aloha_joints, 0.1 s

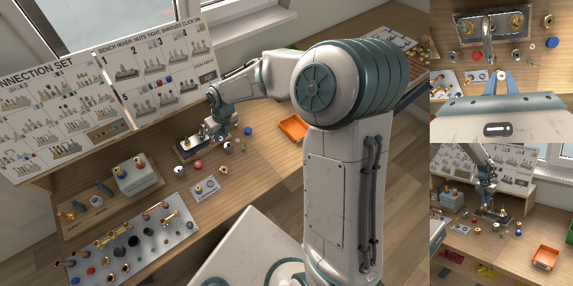R joints -49 37 17 103 -14 42 -1, 303 454 175, -1 1 -100, 96 -27 -1, 19. Torso joints 588. Base. Head 41 58. Camera -25 196 797, 40 35 -85, 66 -75 0
[-0.854, 0.648, 0.295, 1.789, -0.250, 0.735, -0.016, 0.18, 0.588, 0.000, 0.000, 0.000, 0.718, 1.012]

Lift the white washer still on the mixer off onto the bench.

[-0.799, 0.676, 0.269, 1.888, -0.279, 0.611, -0.052, 0.00, 0.588, 0.000, 0.000, 0.001, 0.716, 1.011]
